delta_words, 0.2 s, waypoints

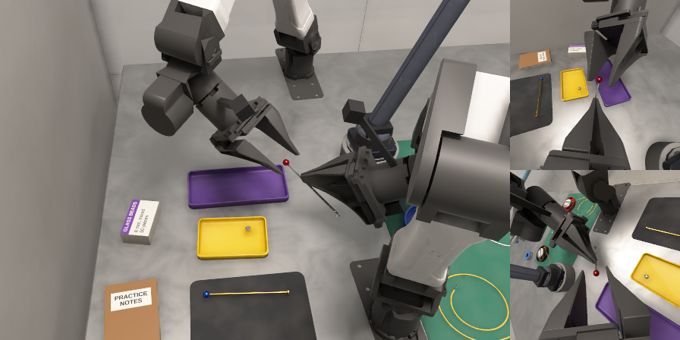R 45 511 510, 69 66 -30, -64 36 -68, 36. L 81 532 494, -82 55 17, 30 14 94, 2. Camera 635, 0 72 69, 100 0 0

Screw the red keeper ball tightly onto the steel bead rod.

R right 1 up 2 near 1 tipnear 14 ccw 13 tipleft 6 L right 0 tipaway 0 close 2
